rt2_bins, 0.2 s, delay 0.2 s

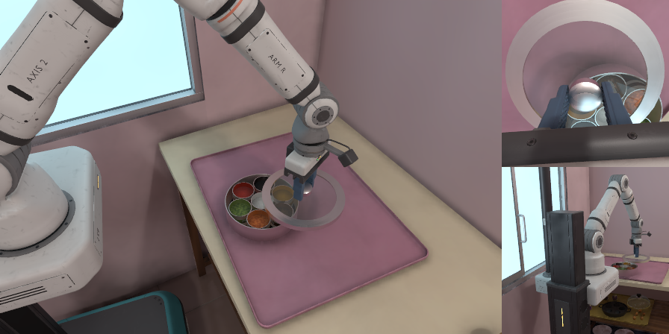R 615 -53 115, 0 0 -100, -83 -56 0, 37. Base. Camera 340 -521 680, 22 70 -68, 95 -32 -2

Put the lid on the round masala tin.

0 107 141 121 128 128 128 193 128 128 128
